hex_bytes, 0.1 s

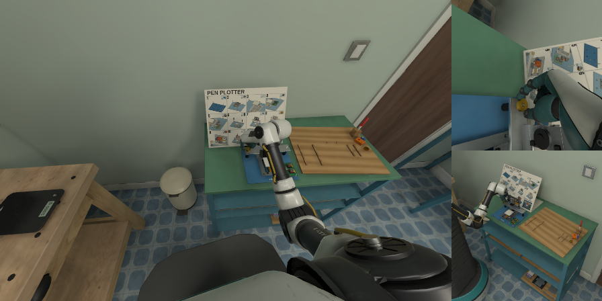R 115 577 505, 10 97 23, -90 -1 43, 0, tips 2 37 125, 29 60 127, 6 45 74, -10 41 66, -21 40 60. Base. Head -15 48. Camera 655, 0 76 65, 100 -1 0

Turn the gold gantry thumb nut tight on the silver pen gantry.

800800800800800800FFF8008008007F38077FD800800800800800800800800800800800800800800
